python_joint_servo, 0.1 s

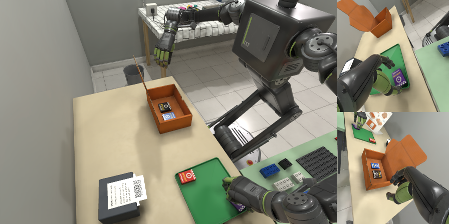R joints 49 60 -42 123 77 -64 4, 436 -169 954, 9 11 -99, 65 75 14, 30, tips 15 24 125, 21 69 125, 4 69 126, -12 70 122, -27 72 109. L joints 47 78 -61 77 123 -70 -87, 406 456 821, 0 0 -100, -29 96 0, 66, tips 15 -6 124, 24 -87 126, 6 -87 126, -10 -40 66, -21 -39 59. Torso joints 382. Base. Camera 683 554 1415, -23 -65 -73, -94 33 1
right.servo_j([0.852, 1.052, -0.730, 2.149, 1.335, -1.119, 0.065])
right.gripper.move(0.030)
right.move_thumb(0.015, 0.024, 0.125)
right.move_index(0.021, 0.069, 0.125)
right.move_middle(0.004, 0.069, 0.126)
right.move_ring(-0.012, 0.070, 0.122)
right.move_little(-0.027, 0.072, 0.109)
left.servo_j([0.825, 1.365, -1.062, 1.348, 2.147, -1.219, -1.525])
left.gripper.move(0.066)
left.move_thumb(0.015, -0.006, 0.124)
left.move_index(0.024, -0.087, 0.126)
left.move_middle(0.006, -0.087, 0.126)
left.move_ring(-0.010, -0.040, 0.066)
left.move_little(-0.021, -0.039, 0.059)
torso.move(0.382)
base.move(0.000, 0.000, 0.000)

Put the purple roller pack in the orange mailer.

left.servo_j([0.811, 1.351, -1.065, 1.329, 2.147, -1.207, -1.542])
left.move_index(0.023, -0.087, 0.126)
left.move_middle(0.006, -0.088, 0.126)
left.move_ring(-0.010, -0.041, 0.066)
